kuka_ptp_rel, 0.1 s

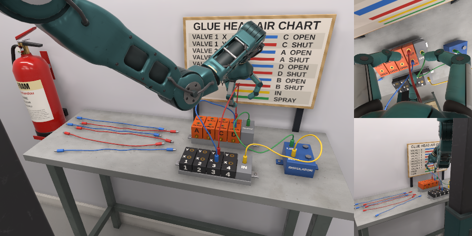R joints 30 42 72 37 -93 109, 599 -229 171, 13 -11 -98, -69 -73 -1, 59, tips 0 -36 141, 31 18 141, -36 21 142. Torso joints 766. Base. Camera -190 -325 534, 80 34 -48, 37 -93 -5

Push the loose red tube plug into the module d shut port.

PTP_REL {A1 -0.03, A2 0.26, A3 0.69, A4 0.04, A5 -0.74, A6 0.60}
GRIP(55.6)
